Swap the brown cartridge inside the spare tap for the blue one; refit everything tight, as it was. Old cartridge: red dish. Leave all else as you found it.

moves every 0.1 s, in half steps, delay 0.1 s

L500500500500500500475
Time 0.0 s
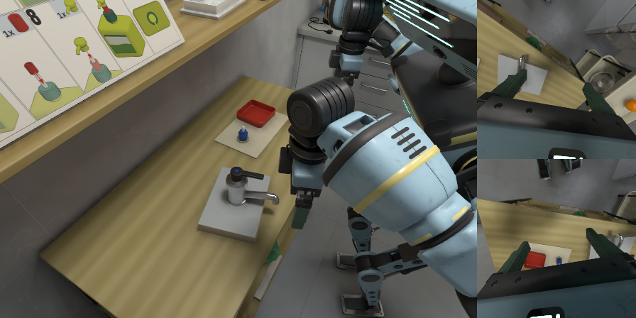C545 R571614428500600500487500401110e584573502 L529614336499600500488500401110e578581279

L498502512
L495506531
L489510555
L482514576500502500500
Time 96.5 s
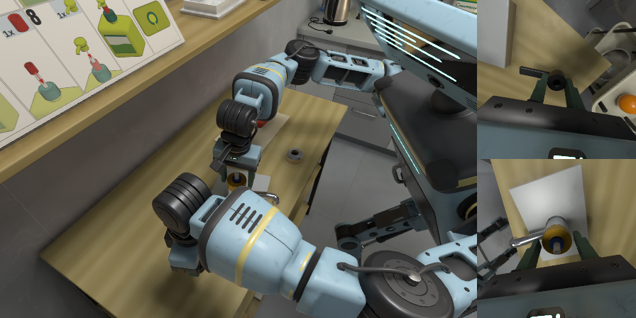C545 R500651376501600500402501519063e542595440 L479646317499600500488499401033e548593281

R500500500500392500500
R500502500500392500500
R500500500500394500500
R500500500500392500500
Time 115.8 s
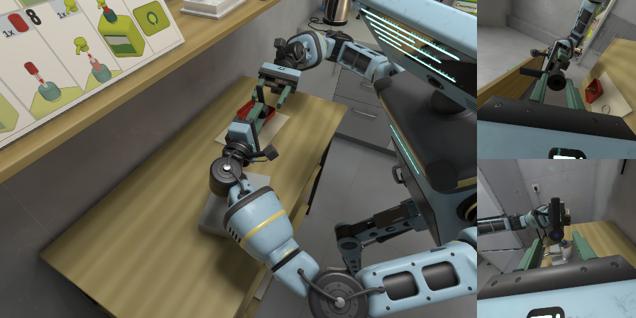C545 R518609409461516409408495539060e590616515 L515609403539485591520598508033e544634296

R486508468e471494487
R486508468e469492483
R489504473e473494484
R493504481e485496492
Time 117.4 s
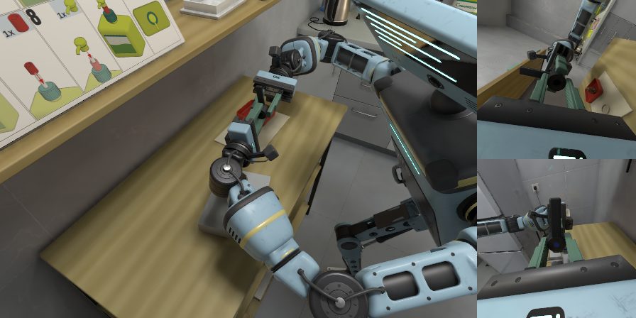C545 R514610401461516409408495539032e582615511 L515609403539485591520598508033e544634296

hold
hold
L500500500500500500523
hold
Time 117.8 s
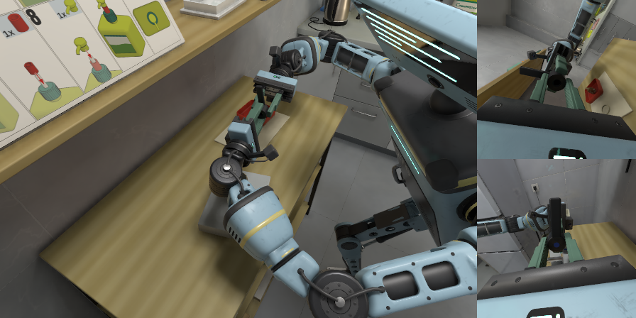C545 R514610401461516409408495539032e582615511 L515609403539485591519598508033e544634296

hold
hold
L497500494
L491502481
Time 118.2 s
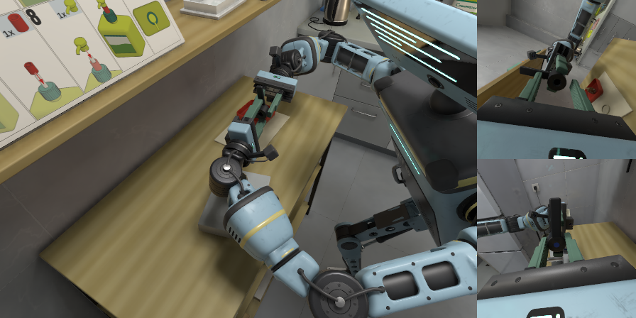C545 R514610401461516409408495538032e582615511 L515609403539485591519598508056e544634296

L486504466
L480506453
R498502498504500501500 L480504451496500501500
R497504494511498506500 L483502462490500504500e498474478
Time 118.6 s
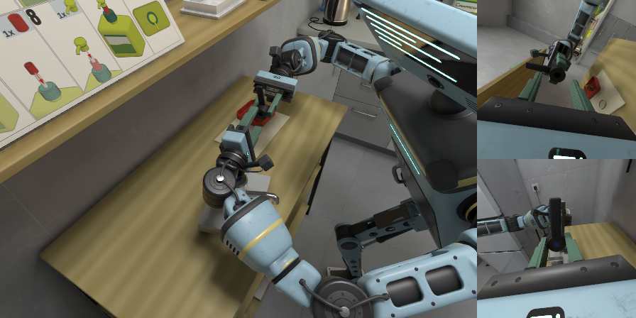C545 R514610401461516409408495538032e582615511 L512610396539485591519598508056e545634293

R495504493518496511500 L484500468481500507500
R494508489527494516500 L482502463473500509500
R494510487531492517500 L479506457469500509500
R492510487531492517500 L478508453467500510500
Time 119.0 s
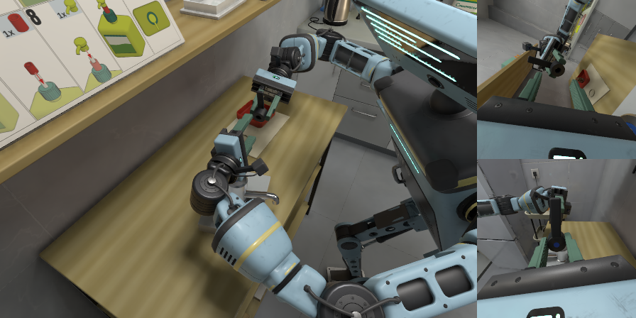C545 R513612399463527411408480533032e579612509 L507610386539502592514599492056e545626288

R492510487531490517500 L478508453467500510500
R492510487531490517500 L478508453467500510500
R492510487531488517500 L478510453467500510500
R494512487531486515500 L478510451467498512500
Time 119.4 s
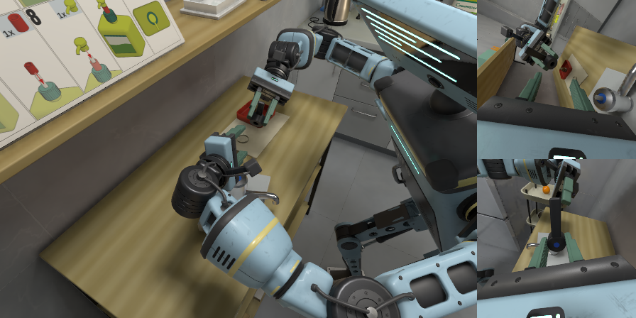C545 R511614396465543417409462519032e573608505 L502612376538527589507594468056e544615285

R494512487531486515500e474476476 L480510451467498512500
R492512487529486515500e473472474 L480510451467498510500
R492512487531484513500 L478512451469498509500
R492512487531482513500 L478514451469498511500
